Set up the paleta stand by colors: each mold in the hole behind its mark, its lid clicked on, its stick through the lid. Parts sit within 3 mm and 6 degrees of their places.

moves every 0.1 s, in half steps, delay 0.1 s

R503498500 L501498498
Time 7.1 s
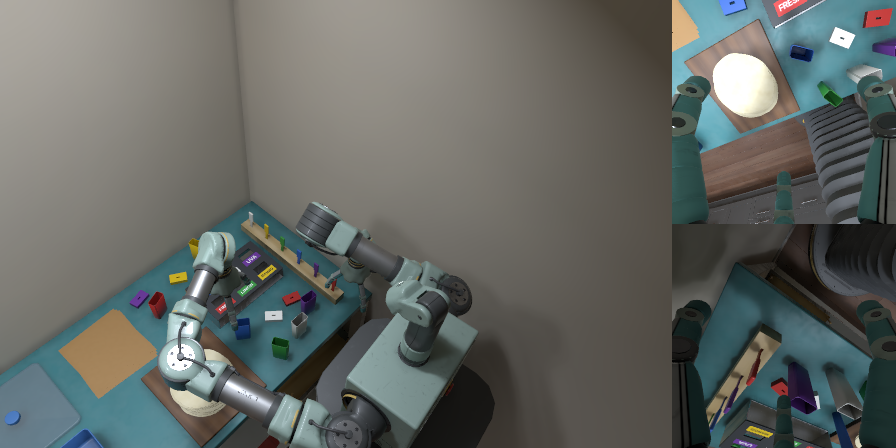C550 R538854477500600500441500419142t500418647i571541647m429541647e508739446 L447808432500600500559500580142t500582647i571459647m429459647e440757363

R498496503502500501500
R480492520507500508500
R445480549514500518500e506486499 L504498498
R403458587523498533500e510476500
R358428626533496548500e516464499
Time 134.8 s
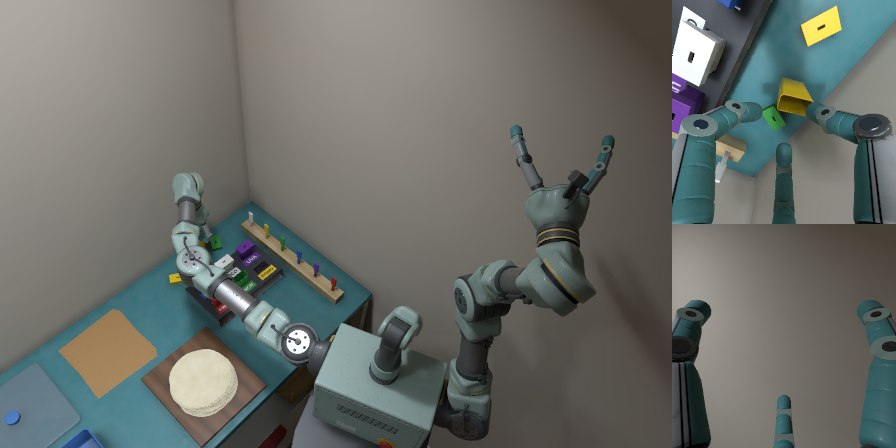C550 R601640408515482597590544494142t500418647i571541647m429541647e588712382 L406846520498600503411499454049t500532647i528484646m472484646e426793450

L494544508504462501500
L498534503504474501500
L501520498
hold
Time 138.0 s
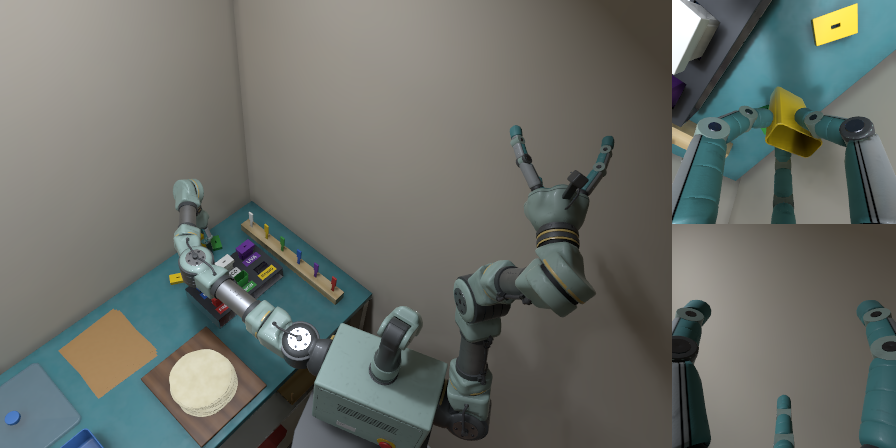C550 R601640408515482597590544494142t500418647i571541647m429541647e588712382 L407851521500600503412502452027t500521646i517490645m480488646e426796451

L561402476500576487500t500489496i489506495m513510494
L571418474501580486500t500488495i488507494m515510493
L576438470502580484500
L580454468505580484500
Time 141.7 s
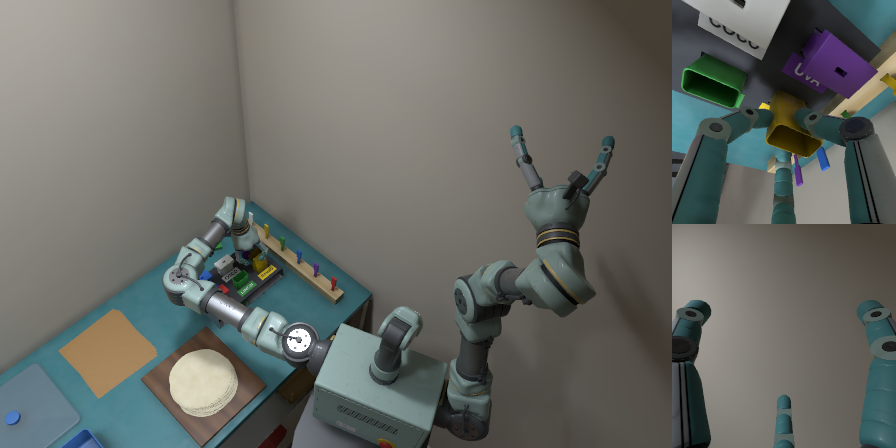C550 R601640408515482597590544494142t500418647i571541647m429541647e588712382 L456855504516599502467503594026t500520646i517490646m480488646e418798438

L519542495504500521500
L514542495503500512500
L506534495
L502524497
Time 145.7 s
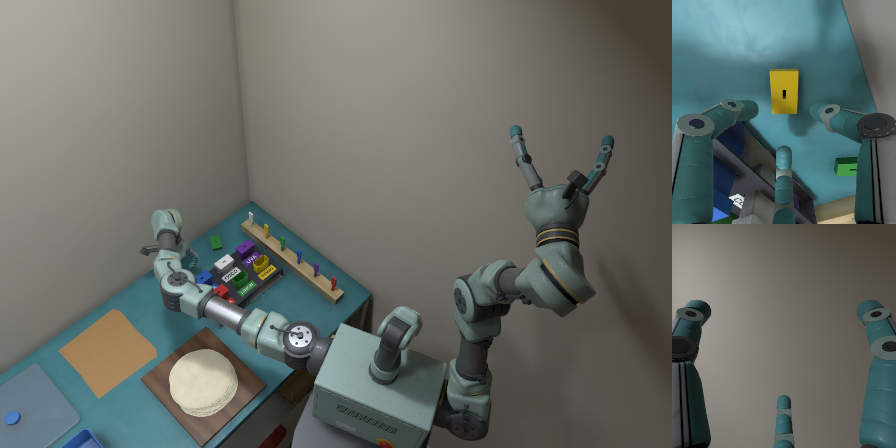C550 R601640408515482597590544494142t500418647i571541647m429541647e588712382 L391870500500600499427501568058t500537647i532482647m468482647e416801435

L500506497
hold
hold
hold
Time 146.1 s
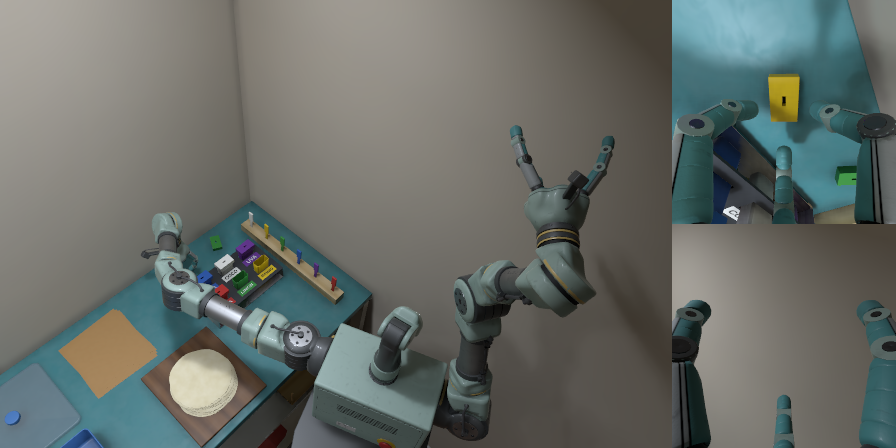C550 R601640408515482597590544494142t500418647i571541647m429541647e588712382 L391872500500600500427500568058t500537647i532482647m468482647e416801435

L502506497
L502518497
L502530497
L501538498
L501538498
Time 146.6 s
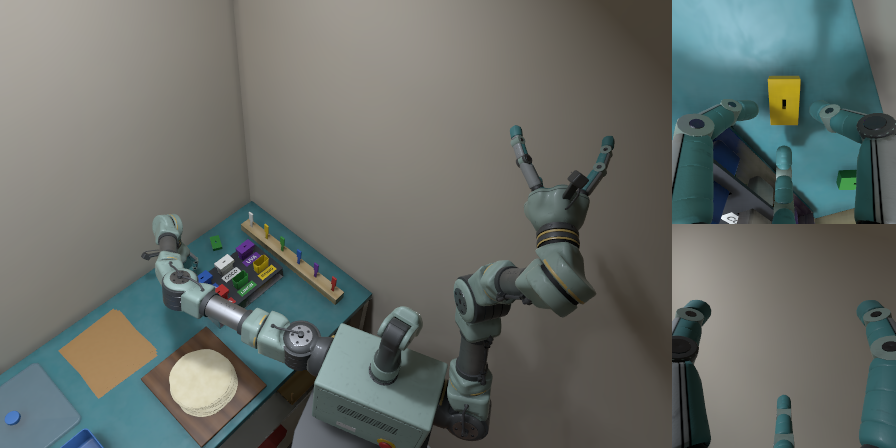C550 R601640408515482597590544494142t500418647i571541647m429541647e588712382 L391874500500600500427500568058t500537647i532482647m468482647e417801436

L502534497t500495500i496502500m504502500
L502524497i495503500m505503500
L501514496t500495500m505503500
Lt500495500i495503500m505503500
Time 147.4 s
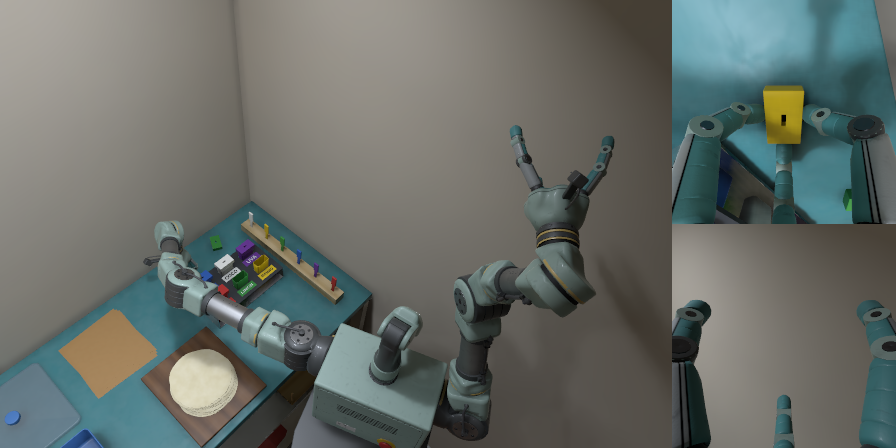C550 R601640408515482597590544494142t500418647i571541647m429541647e588712382 L391882500500600500426500568039t500528647i524486647m476486647e418802438

Lt500497499i497503499m503502499
Lt500491497i490506496m509505496
Lt500486495i484509492m514508493
Lt500489496i487508494m511506495
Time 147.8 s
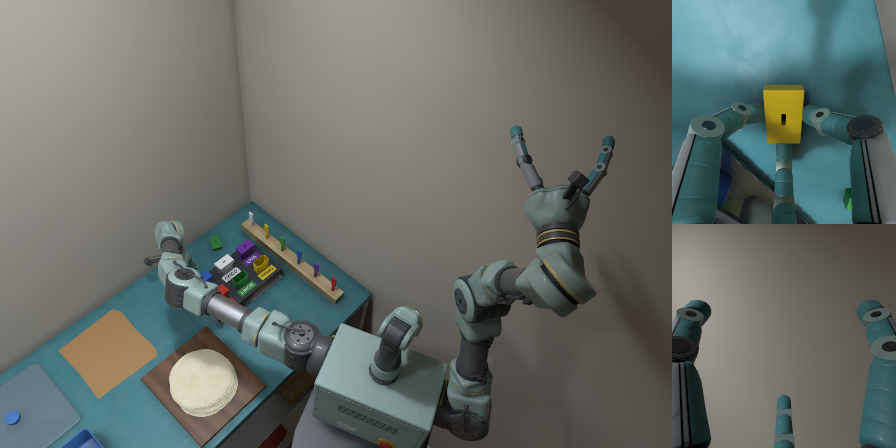C550 R601640408515482597590544494142t500418647i571541647m429541647e588712382 L391882500500600500427500568036t500526647i524486647m479488647e418802438

hold
L502488497500498500500t500491497
L502476497
L504458498500496500500
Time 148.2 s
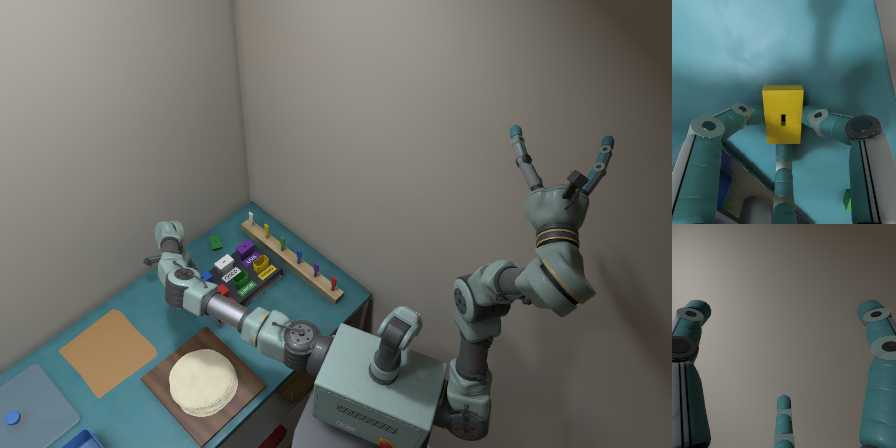C550 R601640408515482597590544494142t500418647i571541647m429541647e588712382 L391881500500600500426500568035t500526646i523486646m479488646e418802438

L507438498500494500500
L514418498498492499500
L527402501498490499500
L546394503496486499500
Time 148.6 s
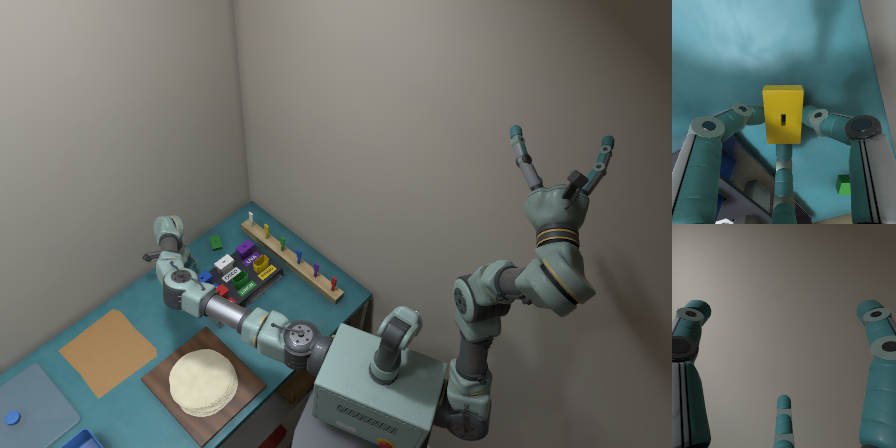C550 R601640408515482597590544494142t500418647i571541647m429541647e588712382 L392874500500600499425500566035t500526647i523486646m479488646e417801436

L569392505494482498500t500489496i487509494m512507494
L590402508493478500500t500488495i485510493m514508493
L607416512493476500500t500486494i484511492m515509492
L620434514493474500500m515508493
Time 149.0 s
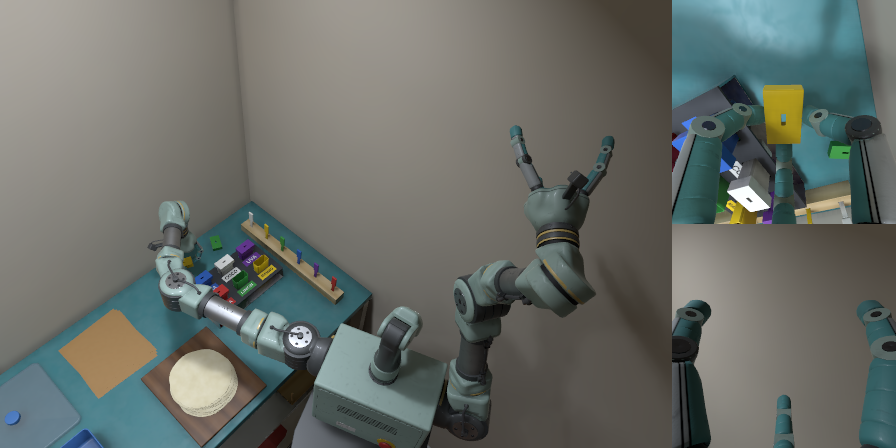C550 R601640408515482597590544494142t500418647i571541647m429541647e588712382 L401858501501600497419503559034t500526647i523487646m480488646e416799434

L630452514491474498500
L635466515491472498500t500491497i488509495m509505496
L637478515491472498500m509506496
L637486515491472498500
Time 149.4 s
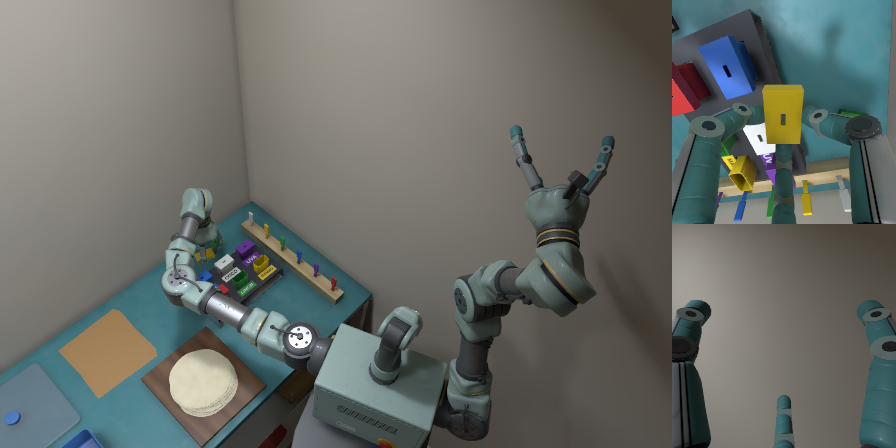C550 R601640408515482597590544494142t500418647i571541647m429541647e588712382 L422849504502600493411505545035t500526646i523487646m480488646e419798439

L640492514491474498500
L636496514491474498500t500489496i487509494m511506495e536492555
Re498502503 L631500513493474500500t500490496i488509495m510505496e537492556
L617504512493476500500
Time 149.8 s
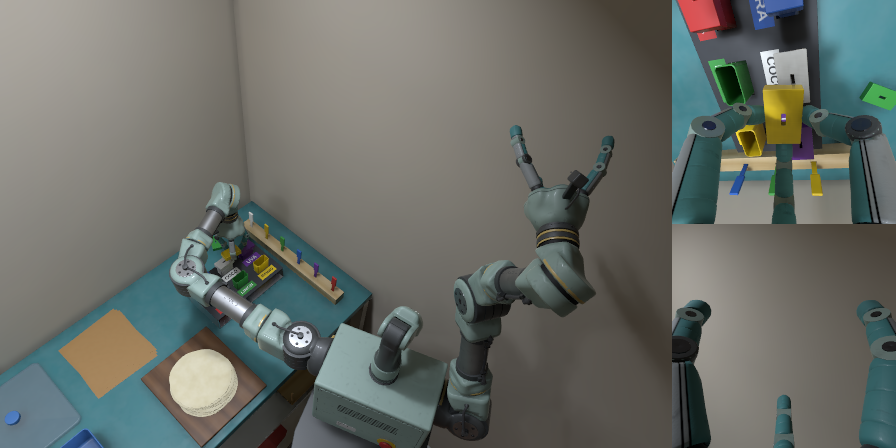C550 R601640408515482597590544494142t500418647i571541647m429541647e588712382 L441848507504599489406507533035t500526647i523487646m480488646e422798445

L601506510494480501500
L578508507494484501500
L556510503
L534510501498494499500
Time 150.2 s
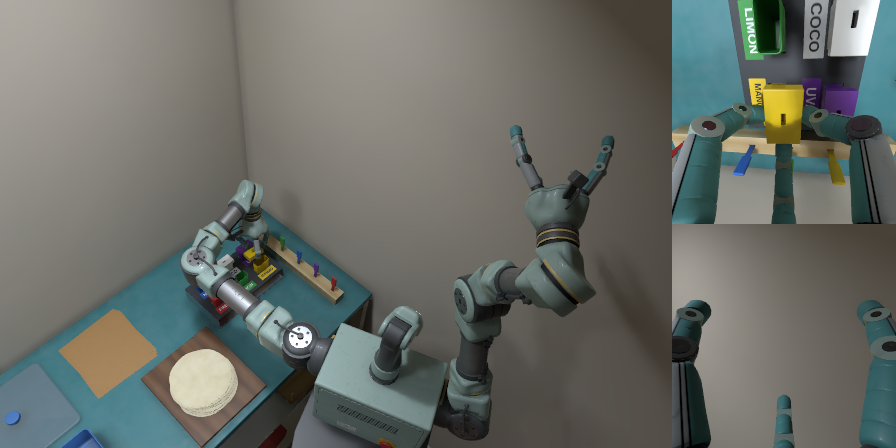C550 R601640408515482597590544494142t500418647i571541647m429541647e588712382 L459850509505599485402508521035t500526646i523487647m480488646e428797454

hold
hold
hold
hold
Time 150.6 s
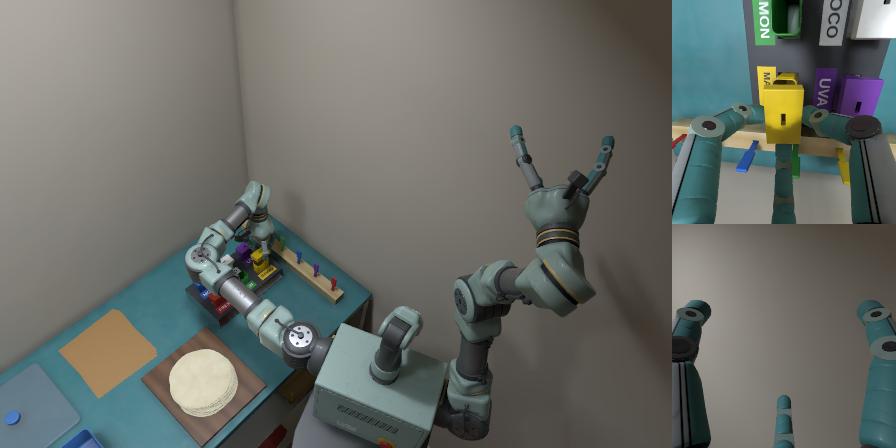C550 R601640408515482597590544494142t500418647i571541647m429541647e588712382 L462851509506599485402508519035t500526646i523487647m480488646e429797455

hold
L500508497497498500500
L500520497496498502500
L500528497m509506496
L500526497496500502500
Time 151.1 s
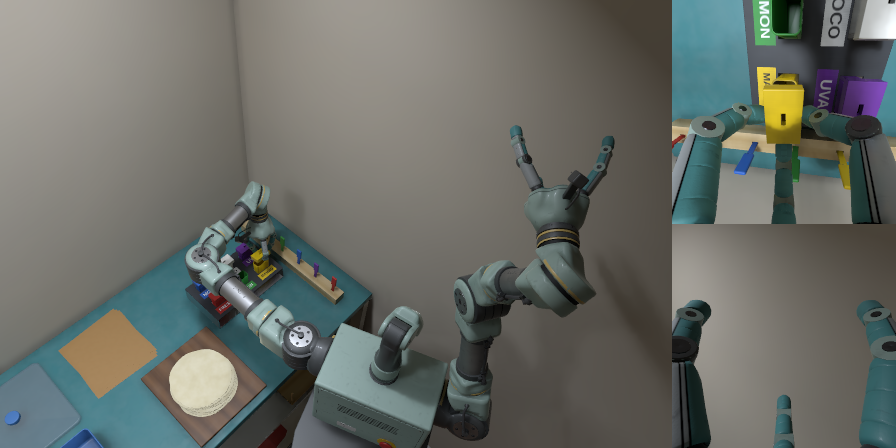C550 R601640408515482597590544494142t500418647i571541647m429541647e588712382 L462854509505598483402508518035t500526646i523487647m480488646e429798455

L500518497
L501510496
L502504491
L503500487
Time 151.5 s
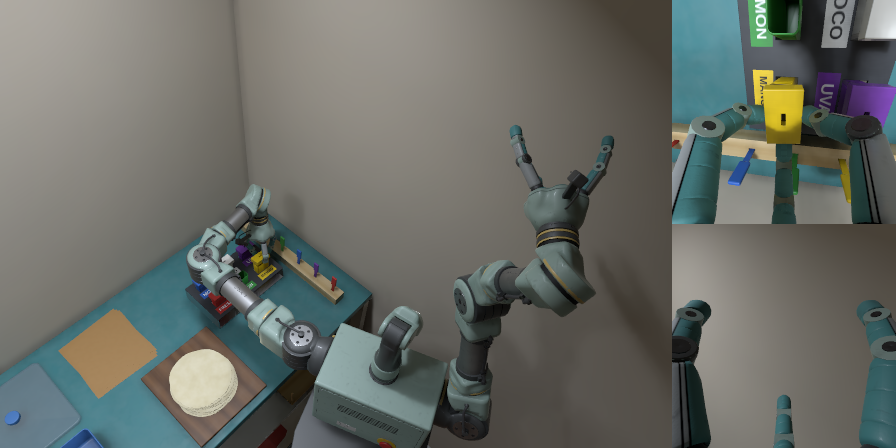C550 R601640408515482597590544494142t500418647i571541647m429541647e588712382 L462857509505598482402508518035t500526646i523487647m480488646e430799456

L502496484504500501500
L503496487507500500500
L503498490513500503500
L503500490518500506500i488509494m508506496
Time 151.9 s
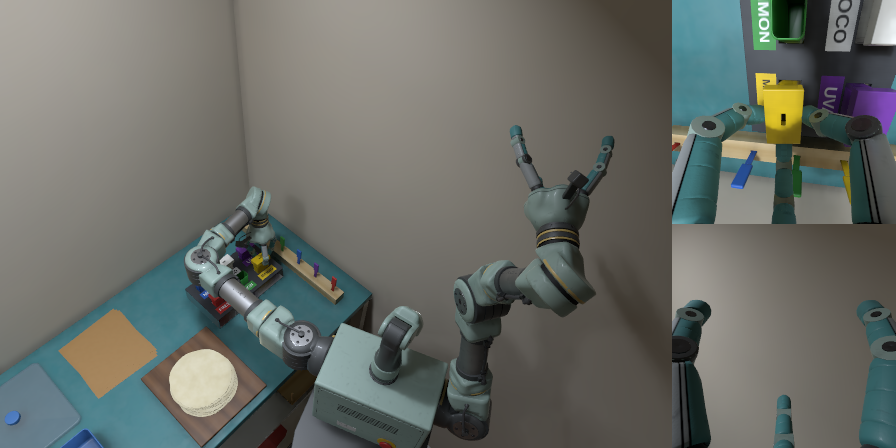C550 R601640408515482597590544494142t500418647i571541647m429541647e588712382 L462857508505599484402507518035t500526646i523487647m480488646e428799454

L503502492520500507500
L502502494520500507500
L501502498515500507500
L502502501510500503500
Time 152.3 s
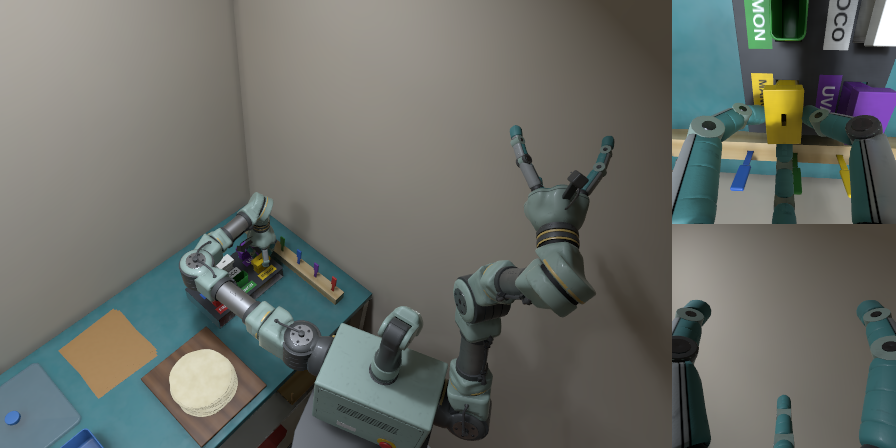C550 R601640408515482597590544494142t500418647i571541647m429541647e588712382 L462858507501600494402502519035t500526646i523487646m479489646e426799451

hold
Lm508505497
hold
hold
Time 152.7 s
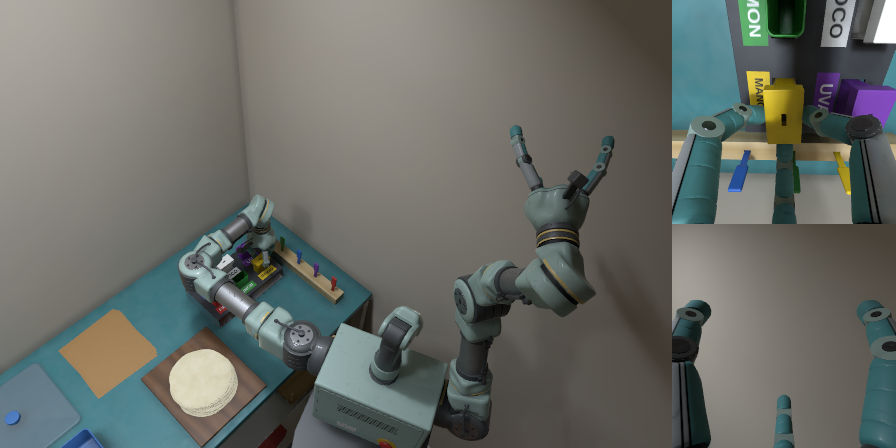C550 R601640408515482597590544494142t500418647i571541647m429541647e588712382 L462858508500600497402501519035t500526646i523487646m479489646e425800450

Lt500492497i491507496m506503498
Lt500497499i497503499m502501499
Lt500501500i501500500m499500500
Lt500502500i502499500m498499500
Lt500503500i503499500m497499500
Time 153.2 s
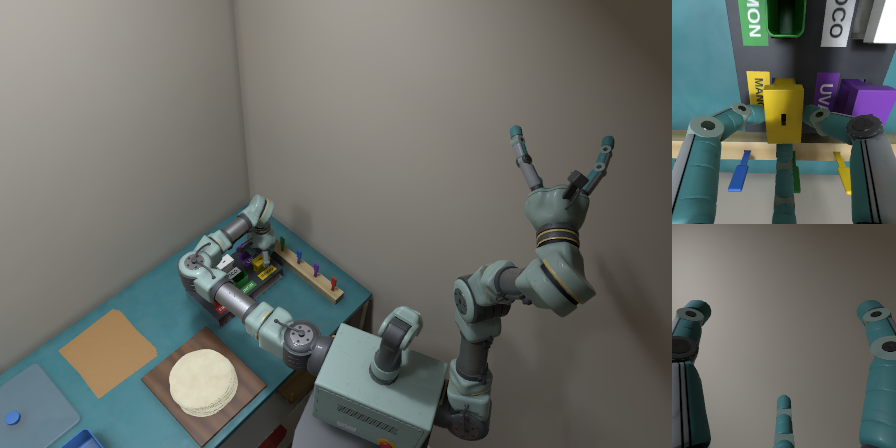C550 R601640408515482597590544494142t500418647i571541647m429541647e588712382 L462858508500600497402501519038t500527647i524486647m478488646e425800450

Lt500504500i503498500m496498500
hold
Lm497498500
L501496498i501500500m498498500
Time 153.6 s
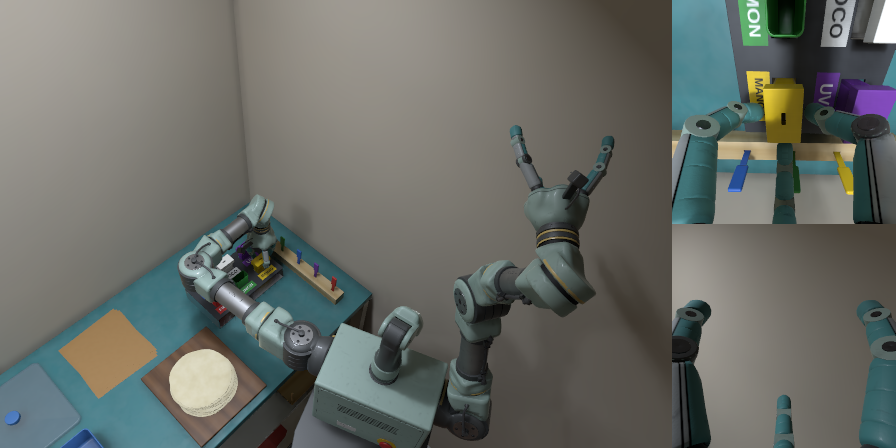C550 R601640408515482597590544494142t500418647i571541647m429541647e588712382 L462858508500600497402501519046t500532647i527484647m474486646e425800450

L501486498
L501474498
L501468496502500501500
L498468493504500501500t500495500i496502500m503502500
L493480487t500488500i489506500m510506500
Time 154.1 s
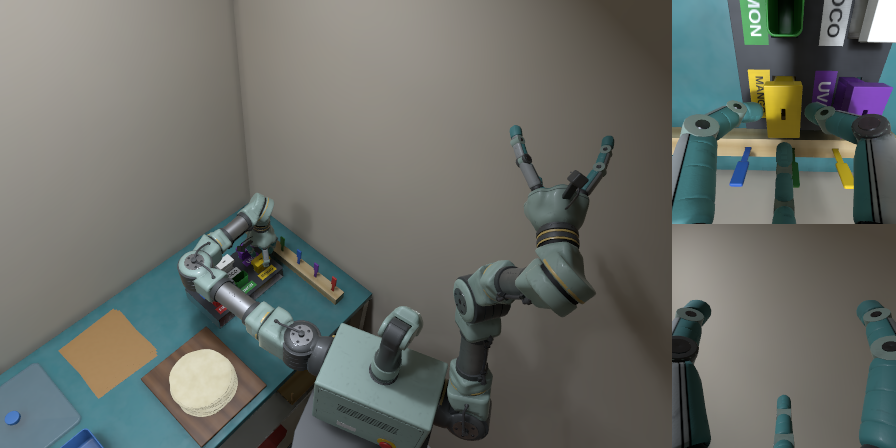C550 R601640408515482597590544494142t500418647i571541647m429541647e588712382 L462856508500600497402501519047t500532647i528484647m473485646e425799450

L489488481t500488500
L491496483503500500500t500487500i489506500m511506500
Lt500494500i495503500m505502500
L498504493t500494500i495503500m505502500
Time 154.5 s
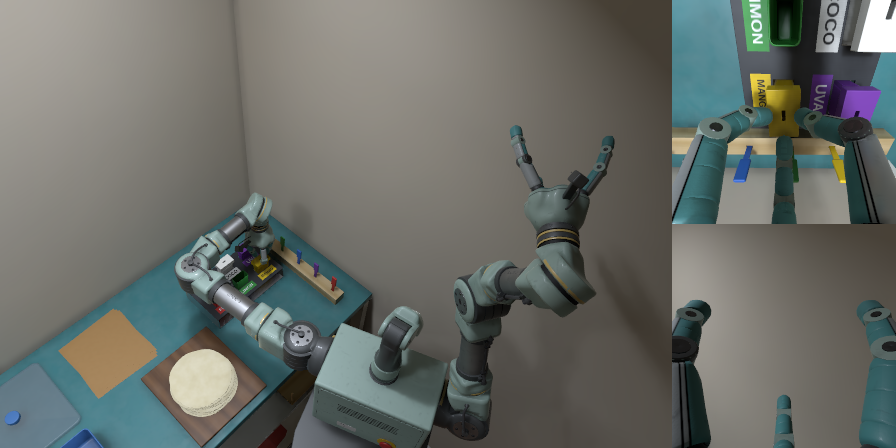C550 R601640408515482597590544494142t500418647i571541647m429541647e588712382 L461854506500600499402500519023t500519647i517490647m482490647e423799447

L500512497t500494500i495503500m505503500
L501518498i495503500
L501520498t500494500i495503500m505503500
L501526498t500494500i494503500m505503500
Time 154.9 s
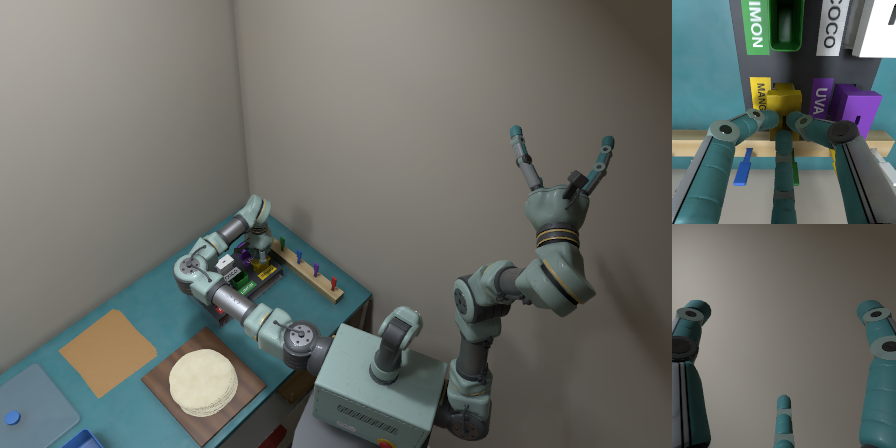C550 R601640407515482597590544494142t500418647i571541647m429541647e588712382 L461855506500600500402500519009t500511647i512493647m489493647e423799446

L500530500t500494500m505503500
L500532500i495503499m505503499
L501536498t500497498i497503498m503502498
Lt500492495i490507494m510506494
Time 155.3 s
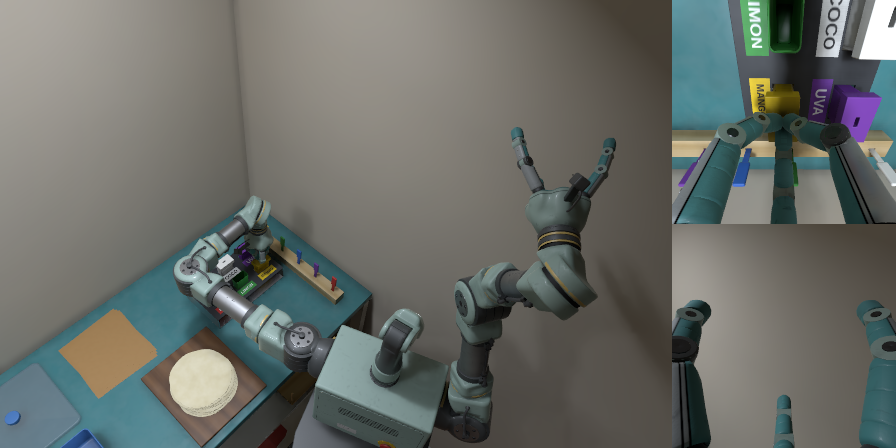C550 R601640406515482597590544494142t500418647i571541647m429541647e587712383 L460855505500600501402500518001t500507647i507495647m492495647e423799446

Lt500488494i486509491m514509491
Lt500493497i492505496m508505496
Lt500494498i494504497
hold
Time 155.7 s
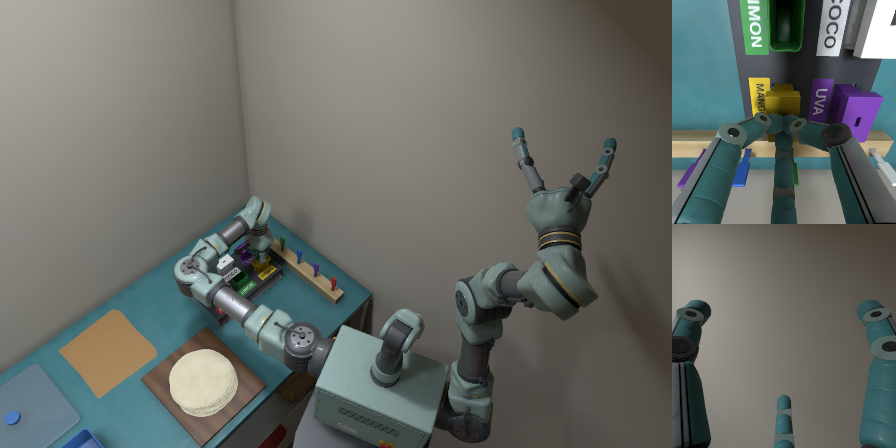C550 R601640406515482597590544494142t500418647i571541647m429541647e588712383 L460855506500600502402500518000t500506646i506496646m493496646e423799446

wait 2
L501518498
L500504500t500497499i496503498m505503498
L492482507498498499500t500503500i501500500m500500499
L479460514503492500500t500506501i504498501m496498501
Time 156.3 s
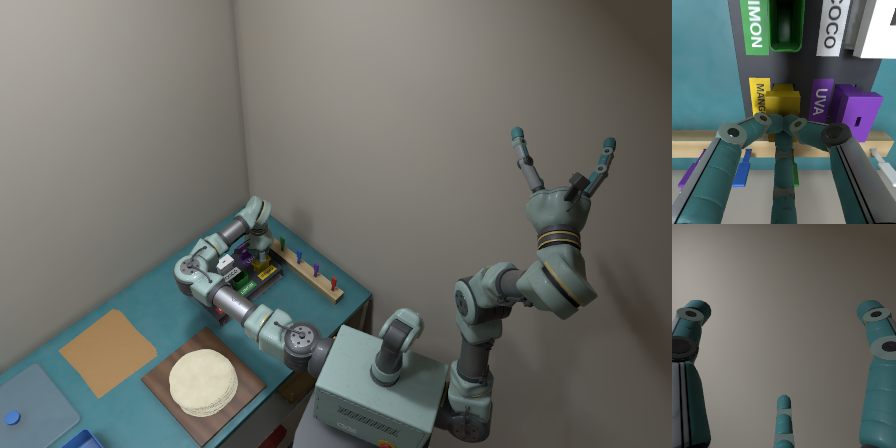C550 R601640407515482597590544494142t500418647i571541647m429541647e588712382 L460855506500600501402500519000t500506646i506496646m493496646e423799447

L454450533510482497500t500506501i504498501
L427452550515472497500
L403466567518466496500i502499500
L389482579519462495500t500498499i499501499m501501499
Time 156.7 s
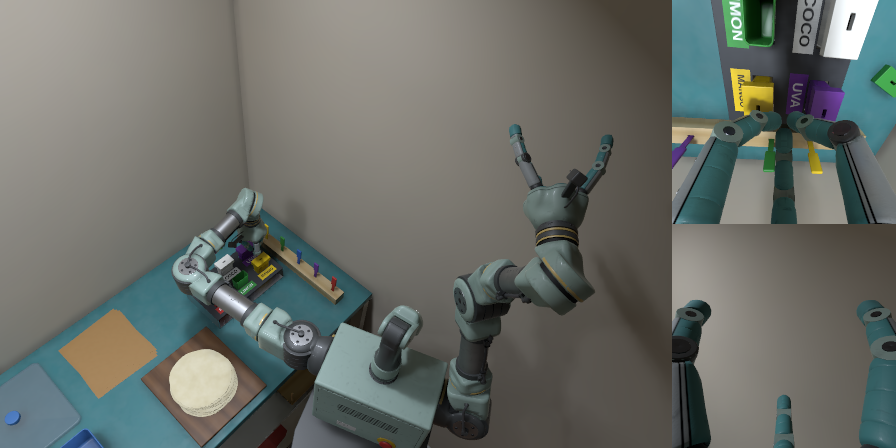C550 R601640407515482597590544494142t500418647i571541647m429541647e588712382 L451849513501600506400501507008t500513647i510494647m490494647e422798445

L381496585520460493500t500494498i494504497m506503497
L381506590522458491500t500497500i498501500m502501500
L382520588522458491500t500496498i495503497m505503497
L385536583522460491500t500501501i501499501m499499501
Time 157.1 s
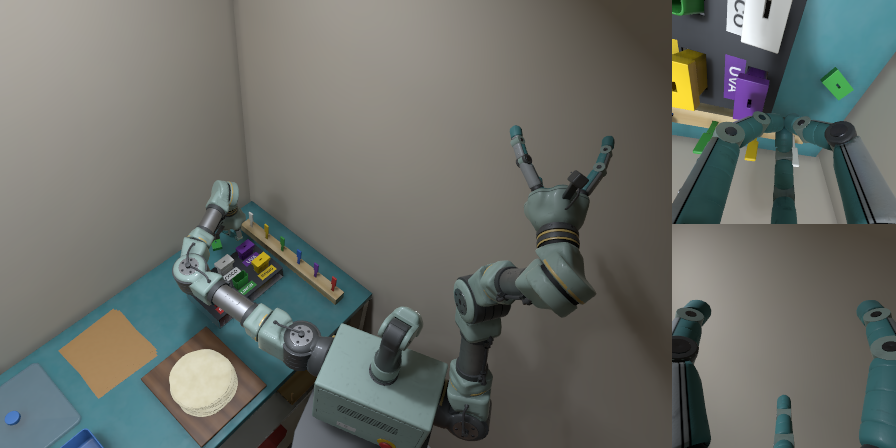C550 R601640408515482597590544494142t500418647i571541647m429541647e588712382 L435849526503599516401505488002t500509646i508496646m492496646e423798447

L398554573520464493500e525516537
L414572560519468492500m499499501e528522536
L440580542515474494500e524524531
L461578528512478494500
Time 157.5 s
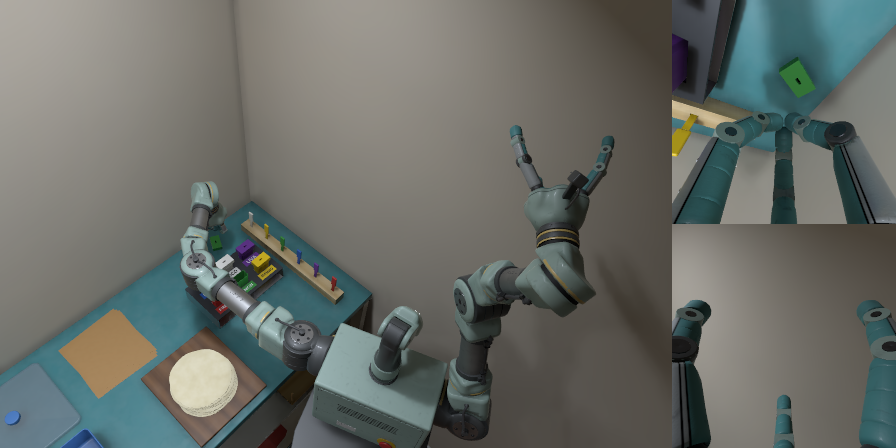C550 R601640408515482597590544494142t500418647i571541647m429541647e588712382 L419858537504597526405512470003t500510647i508495646m492495646e426800452

L479566514
L491548505506490499500
L498528499
hold
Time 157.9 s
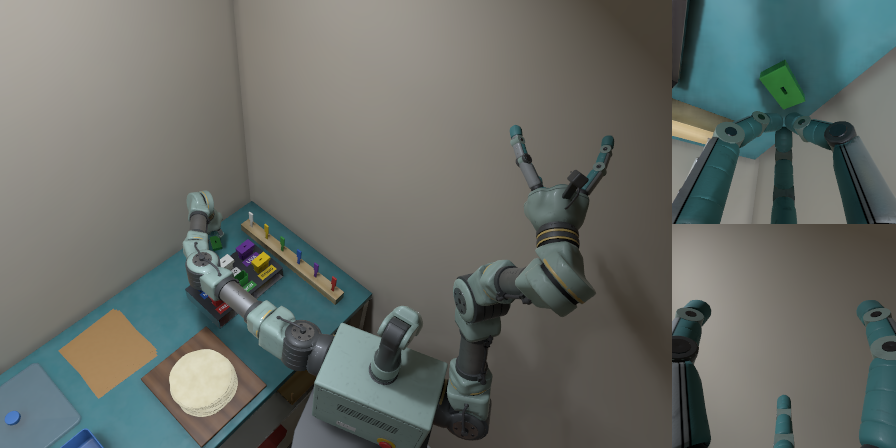C550 R601640408515482597590544494142t500418647i571541647m429541647e588712382 L415869541503595530408515463003t500510647i508495646m492495646e428805454

hold
hold
hold
L500508497
L500520497
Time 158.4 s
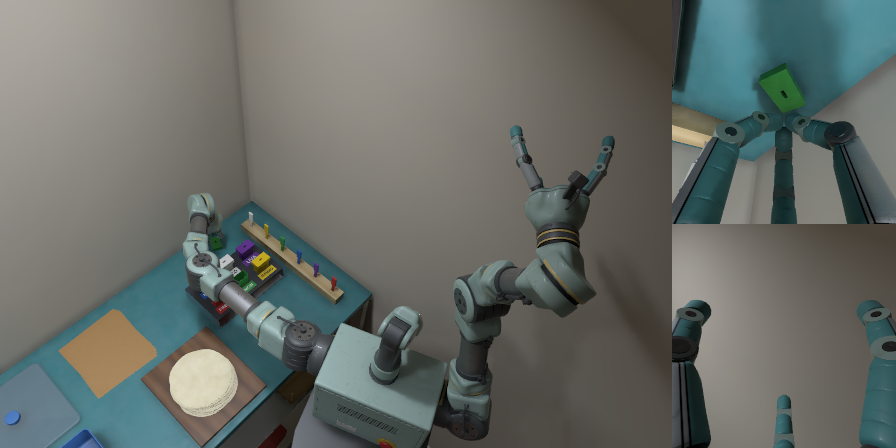C550 R601640408515482597590544494142t500418647i571541647m429541647e588712382 L415869541503595531409515462003t500510647i508495646m492495646e428805454

L501532496
L502536497501500498500
L502534497
L502526497
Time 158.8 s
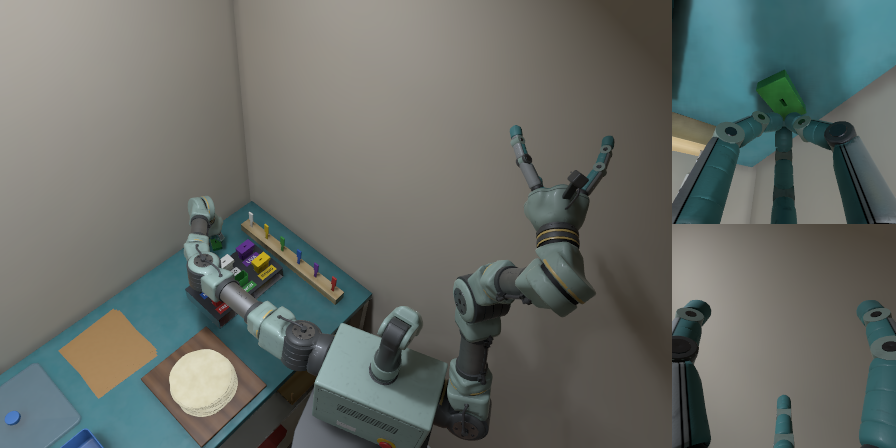C550 R601640408515482597590544494142t500418647i571541647m429541647e588712382 L415874540503595531409515462003t500510647i508495646m492495646e429807454

L502518497
L502510494
L504506485
L505504474
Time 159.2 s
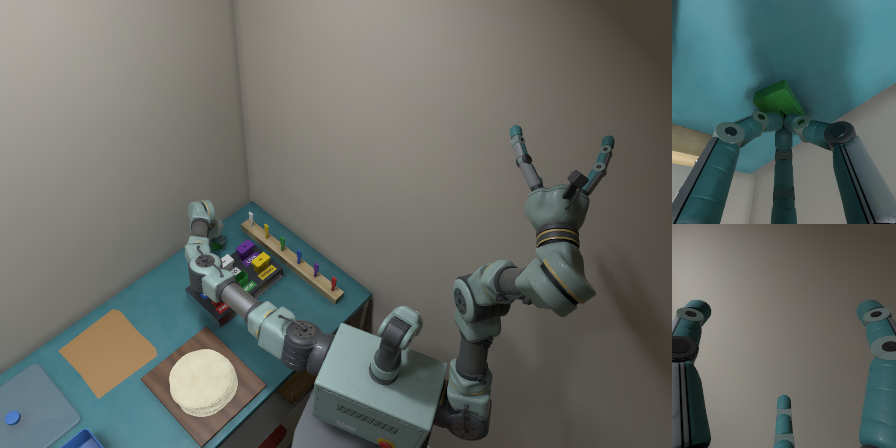C550 R601640408515482597590544494142t500418647i571541647m429541647e588712382 L414877541503595531409516462003t500509646i508495646m492495646e429808455

L509504456i500501500
L508504443
L509502439t500503501
L507502445t500504502i501501501
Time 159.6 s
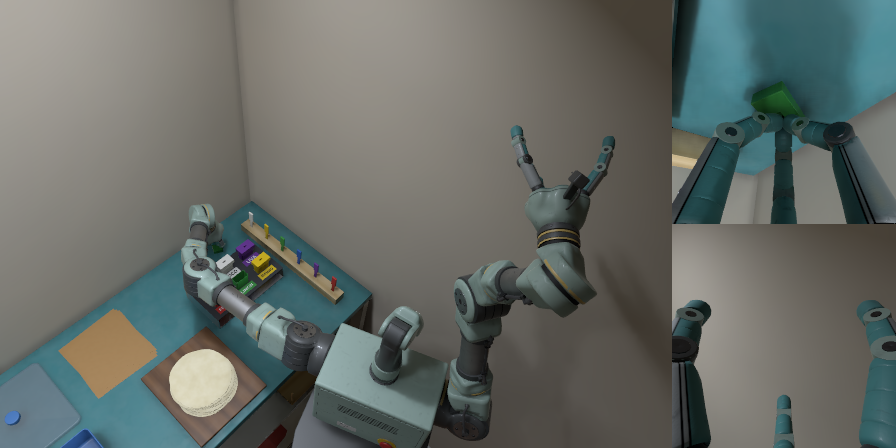C550 R601640408515482597590544494142t500418647i571541647m429541647e588712382 L416878535503595532409516462001t500507645i508495646m492495646e423806447

L506502462
Lt500505502
hold
Lt500505502
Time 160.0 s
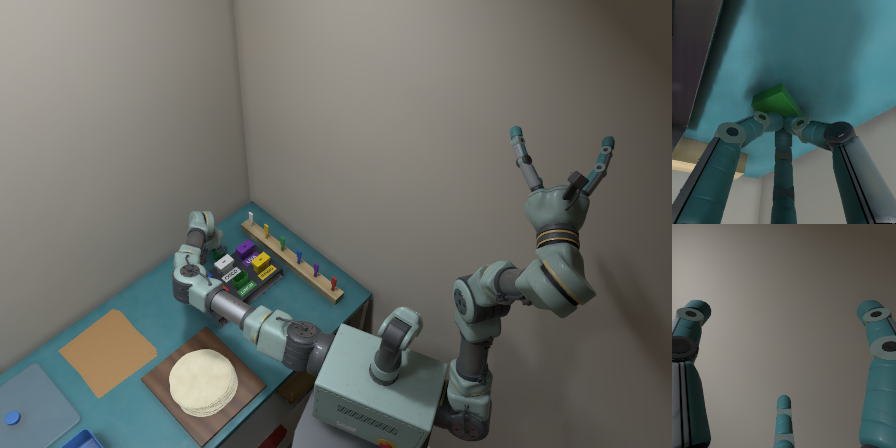C550 R601640407515482597590544494142t500418647i571541647m429541647e588712382 L416878530503595532409516462002t500508646i508496647m492495646e421804443

Li501499500
hold
L501496496t500505503
L501484496
L501474496498508503500t500516502i509495500m492496500
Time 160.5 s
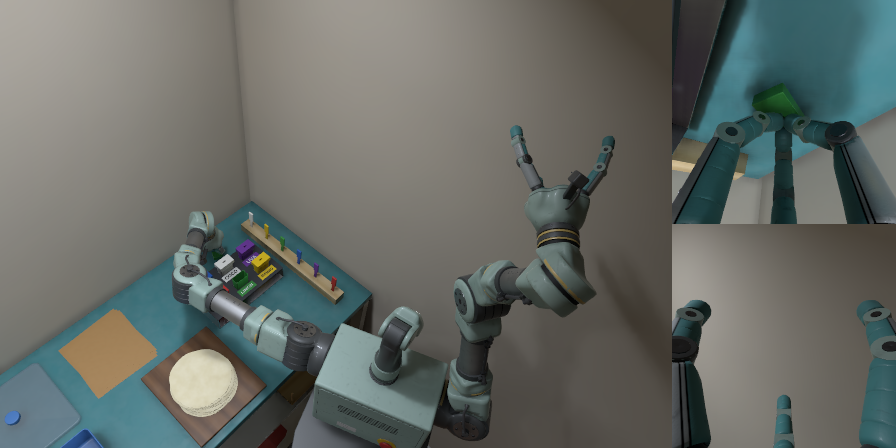C550 R601640408515482597590544494142t500418647i571541647m429541647e588712382 L416878530504595531409516462002t500508646i508495646m492495646e421804443

L501472496497522508500t500526501i515491500m485492500
L502472497496538515500t500525498i521488500m479488500
L502476497494552521500t500514498i517490500m482490500
L503476500492564524500t500505499
